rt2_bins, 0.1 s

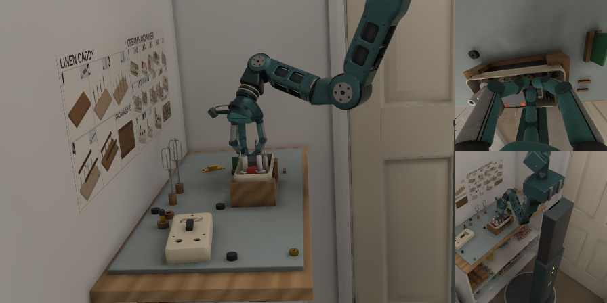R 475 -107 106, 1 10 -100, -64 -76 -8, 7, tips 0 -11 151, 9 5 151, -12 7 151. Base. Camera 309 1444 527, 13 -96 -25, -99 -12 -8

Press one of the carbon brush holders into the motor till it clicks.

0 128 128 129 128 128 128 214 128 128 128 128 128 128 128 128 128 128 128 128
